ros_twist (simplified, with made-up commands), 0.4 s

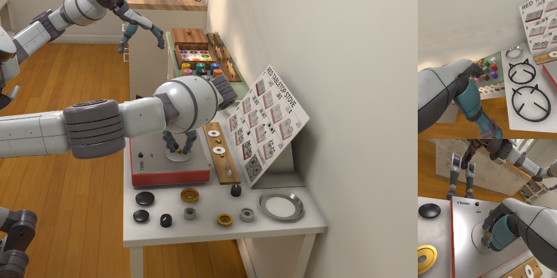R 742 -87 94, 1 1 -100, -81 58 0, 19, tips 21 38 153, 34 77 155, 9 78 154. L 644 415 243, 1 0 -100, -94 -34 -1, 119, tips 22 29 142, 30 -145 144, 6 -145 145. Base. Camera 576 -1195 843, 19 82 -53, 98 -18 8

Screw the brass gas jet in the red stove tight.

right_twist: {linear: {x: 0.003, y: 0.004, z: -0.001}, angular: {x: 0.00, y: 0.00, z: 2.23}}
right_gripper: {position: 0.020}
right_thumb: {thumb_x: 0.000, thumb_y: 0.000, thumb_z: 0.000}
right_index: {index_x: 0.000, index_y: 0.000, index_z: 0.000}
right_middle: {middle_x: 0.000, middle_y: 0.000, middle_z: 0.000}
left_twist: {linear: {x: 0.000, y: 0.000, z: 0.000}, angular: {x: 0.01, y: 0.00, z: 0.00}}
left_gripper: {position: 0.119}
left_thumb: {thumb_x: 0.000, thumb_y: 0.000, thumb_z: 0.000}
left_index: {index_x: 0.000, index_y: 0.000, index_z: 0.000}
left_middle: {middle_x: 0.000, middle_y: 0.000, middle_z: 0.000}
cmd_vel: {linear: {x: 0.000, y: 0.000}, angular: {z: 0.000}}
